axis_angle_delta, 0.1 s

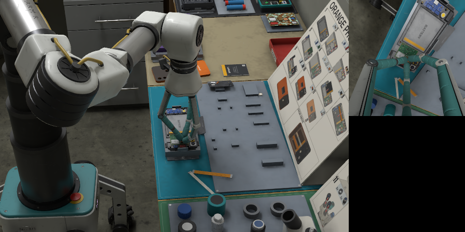R 411 -248 39, 0 0 -100, 100 4 0, 3, tips 0 -5 199, 8 4 200, -8 4 200. Base. Camera 343 -1325 958, 3 78 -62, 100 -5 0

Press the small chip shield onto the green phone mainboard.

position: 0.0 0.0 -0.2; gripper: 0.0; thumb: 0.0 0.7 -0.3; index: -1.0 -0.5 -0.4; middle: 1.0 -0.6 -0.4
base: 0.0 0.0 0.0
